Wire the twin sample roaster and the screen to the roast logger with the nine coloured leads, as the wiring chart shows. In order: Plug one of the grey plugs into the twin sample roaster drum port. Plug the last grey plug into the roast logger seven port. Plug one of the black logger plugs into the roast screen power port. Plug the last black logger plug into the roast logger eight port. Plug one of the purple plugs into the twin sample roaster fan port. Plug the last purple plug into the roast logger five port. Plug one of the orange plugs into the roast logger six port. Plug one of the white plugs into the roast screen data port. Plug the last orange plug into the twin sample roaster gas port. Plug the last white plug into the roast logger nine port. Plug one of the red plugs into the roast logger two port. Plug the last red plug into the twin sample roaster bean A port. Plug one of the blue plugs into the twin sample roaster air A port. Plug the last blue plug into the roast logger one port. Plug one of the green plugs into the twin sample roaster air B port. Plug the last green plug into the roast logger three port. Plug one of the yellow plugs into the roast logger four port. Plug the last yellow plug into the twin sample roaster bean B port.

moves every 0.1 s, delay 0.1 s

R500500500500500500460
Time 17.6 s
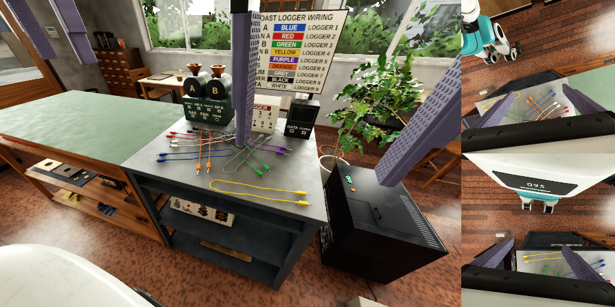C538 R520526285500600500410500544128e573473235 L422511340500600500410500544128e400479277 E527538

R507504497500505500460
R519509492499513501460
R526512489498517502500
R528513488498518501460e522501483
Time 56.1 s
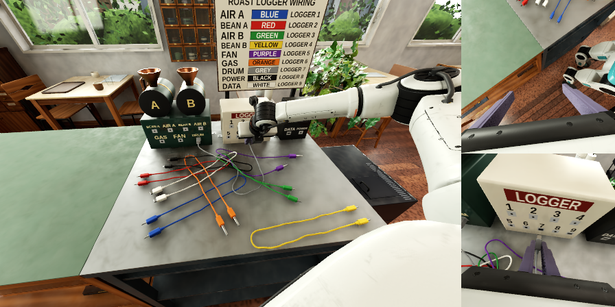C540 R520604397493578562599500511016e589527325 L383572240510597524593500464128e385536155 E471540

R501499511
R500500508
R499500506
R499500506
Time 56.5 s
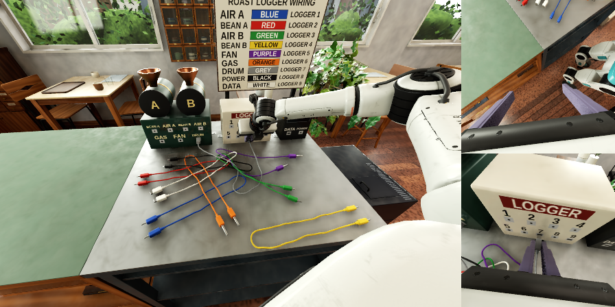C540 R520604401492578561599500513016e588527325 L383572240509597524593500464128e384536155 E471540

R500500506
R499499506
hold
hold
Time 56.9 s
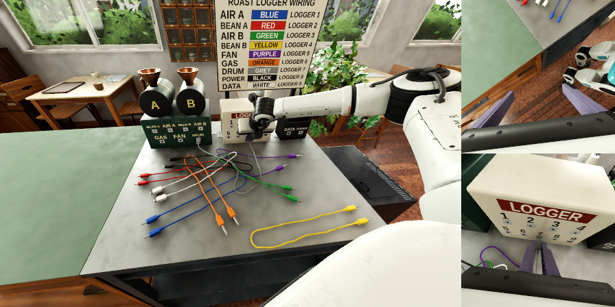C540 R520604403493579561599500513016e587528326 L383572240509597524593500464128e384536155 E471540

hold
R499500506502500500500
R498501511504500501500
R498501514
R498501516
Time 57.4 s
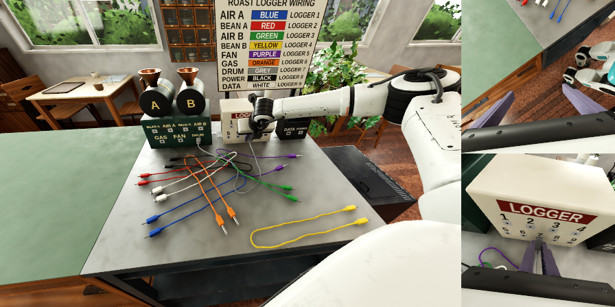C540 R520604404493578562599499512016e586528326 L383572240509597524593500464128e384536155 E471540

R499501513
R499501513
hold
hold
R499501513501500500500
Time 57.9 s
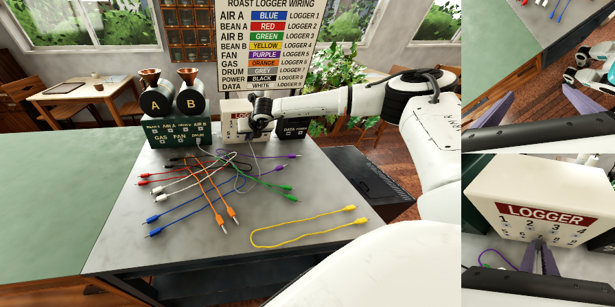C540 R520604406493578562599500512016e585528327 L383572240509596524593500464128e384536156 E471540

R499500513500500500500
R499501513505500501500
R499502513510500502500
R499501513506499501500
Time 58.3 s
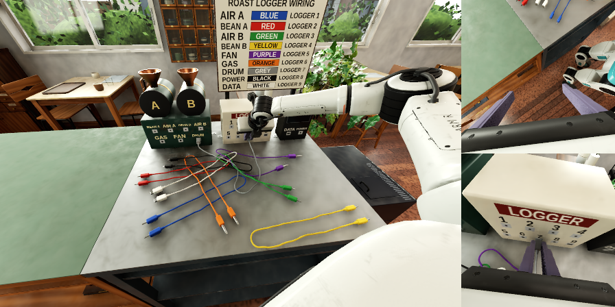C540 R520604405493579561599499512016e585528327 L383572240509597524593500464128e384536155 E471540

R498500513501499500500e494495502
R498500513501500500500e494496502
hold
hold
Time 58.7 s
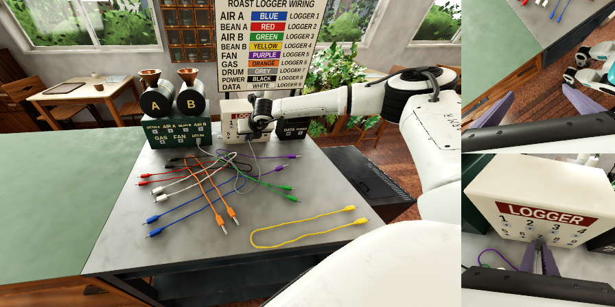C540 R520605405493578562599499513016e585527327 L383572240509596524593500464128e384536155 E471540

hold
R499500505501500501500
R500499500499500501500
R500499498
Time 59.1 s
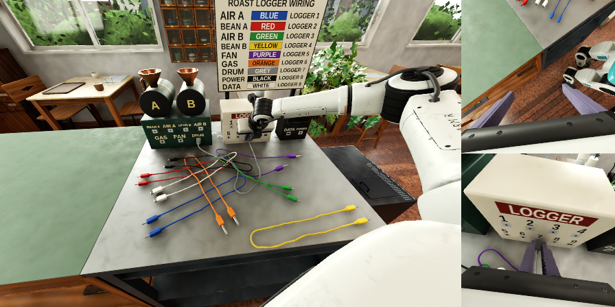C540 R520604405493578562599499512016e585527327 L383572240509597524593500464128e384536155 E471540

hold
hold
R499499499500499500511
hold
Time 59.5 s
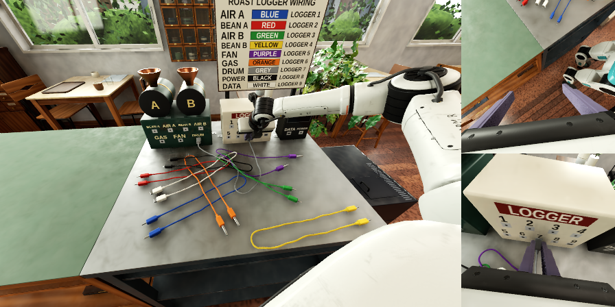C540 R520604404492579561599500512016e586527326 L383572240510597524593500464128e385536155 E471540

R500499498500500500500
hold
hold
R500500500
hold
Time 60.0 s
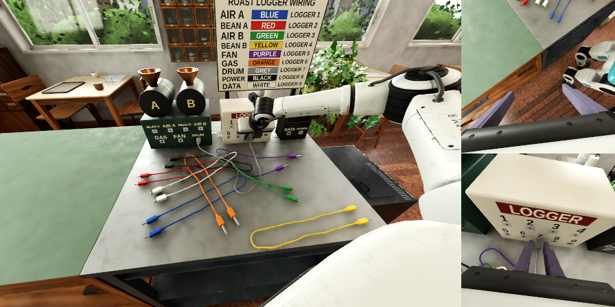C540 R520604404492579561599500513027e586527326 L383572240510597524593500464128e385536155 E471540

hold
R500490492500499500500
R500479483500498500500
R495474475500492500500
R488475472500486500500
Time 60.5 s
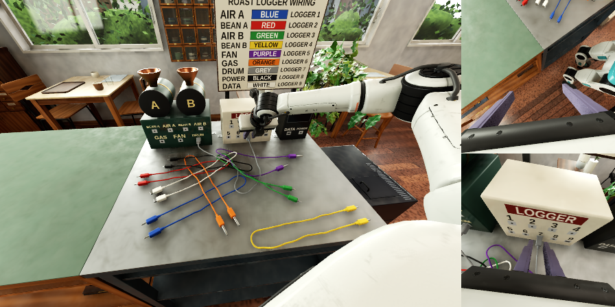C540 R519598399490578561599500516027e589526324 L383572240510597524593500464128e385536155 E471540

R484480475500483500500
R480485479499482500500e508495494
R477489484499483500500e503494497
R473492488500483500500e497496501
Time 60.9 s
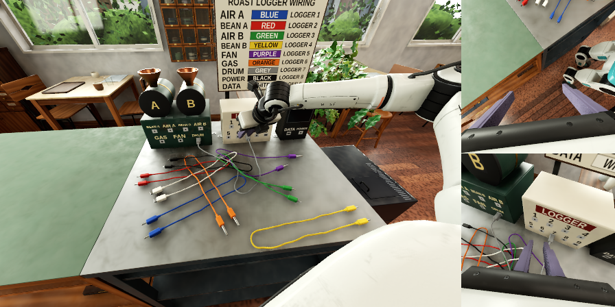C540 R512589388475579557591500541027e596524320 L383572240510597524593500464128e384536155 E471540

R471495490500482500500e494497503
R470497492500482500500
R469498493500483500500
R467499494499483500500
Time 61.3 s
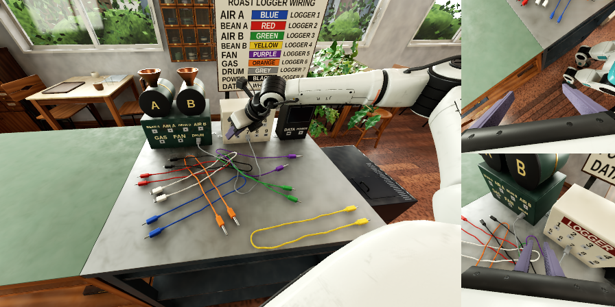C540 R499587384461579548577499564027e593522321 L383572240509597524593500464128e385536155 E471540

R467499495499482500500
R467500496500482501500
R466500496500483501500
R467501496500483500500
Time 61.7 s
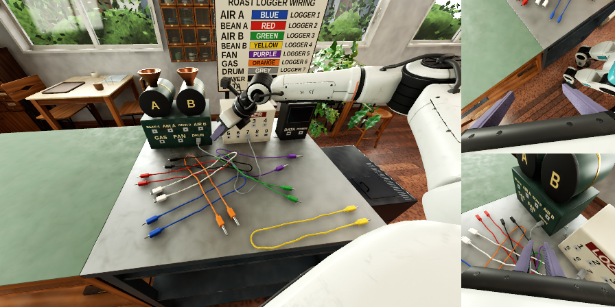C540 R484587382450579535557500582027e586523325 L383572240509597524593500464128e385536155 E471540

R467503496501482500500
R468504496501482501500
R469506496500483501500
R470509496500483500500
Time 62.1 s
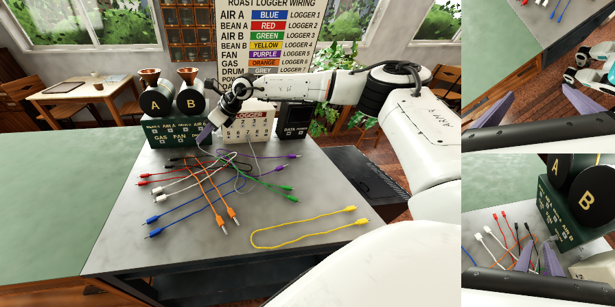C540 R469588380442579520533500594027e575526330 L383572240509597524593500464128e385536155 E471540

R473514495500482500500
R476518495501483500500
R482518496501486500500
R487514497500490500500
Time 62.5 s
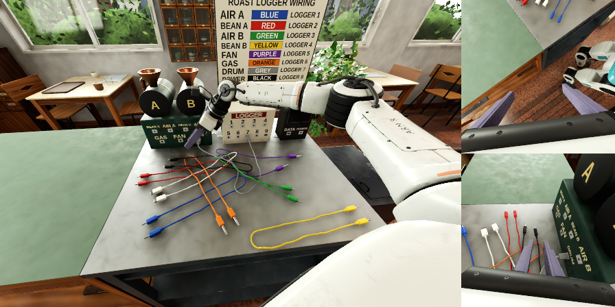C540 R458595378439579505508500600027e562534333 L383572240509597524593500464128e385536155 E471540

R493509499500494500500
R497505500
R499501500501499501500
hold
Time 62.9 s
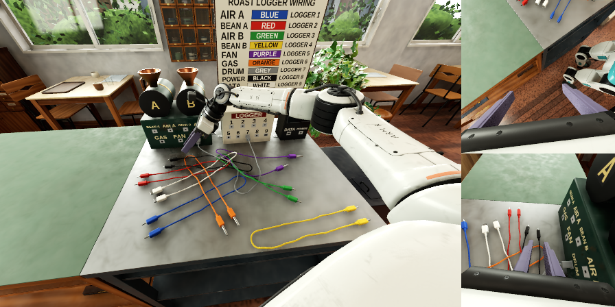C540 R455599377439579500500500600027e556538333 L383572240509597524593500464128e385536155 E471540

R500500500500500500500
hold
hold
hold
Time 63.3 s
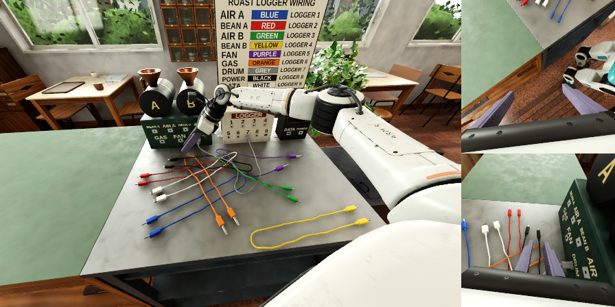C540 R455599377438579500499500600027e556538333 L383572240510597524593500464128e385536155 E471540

R487506500500499500500
R475512500500498500500
R472516499500497500500
R476515500
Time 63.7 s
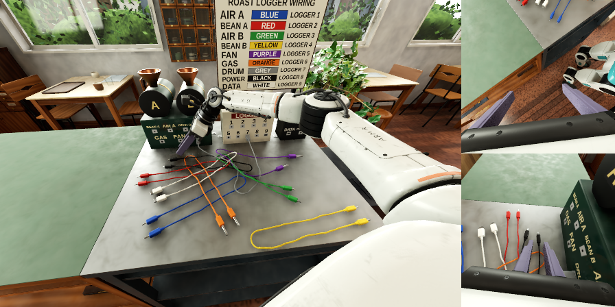C540 R448602377438579498497500600027e550540333 L383572240509597524593500464128e385536155 E471540

R484516500500499500500
R491516501
R494516501
R496515500501500500500
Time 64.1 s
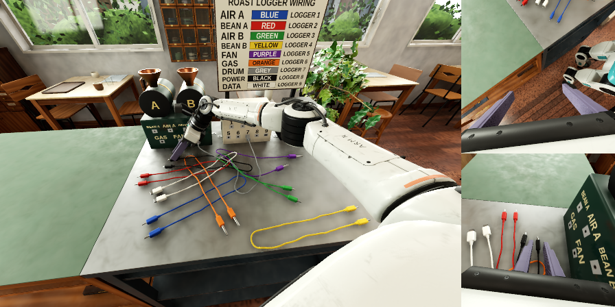C540 R441609377439579496495501600027e540545331 L383572240509597524593500464128e385536155 E471540

R498509500
hold
R500500500
R500500500500500500473
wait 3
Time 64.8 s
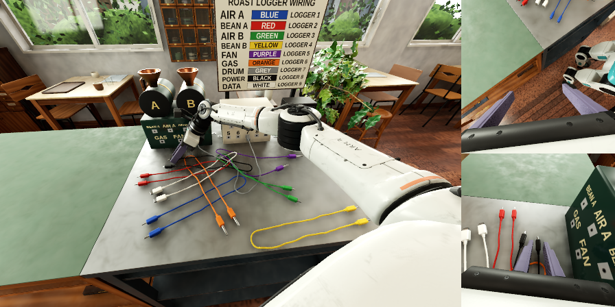C540 R440612377439579497495500600027e538547331 L383572240510597524593500464128e385536155 E471540

hold
hold
hold
hold
R504487499500501500500
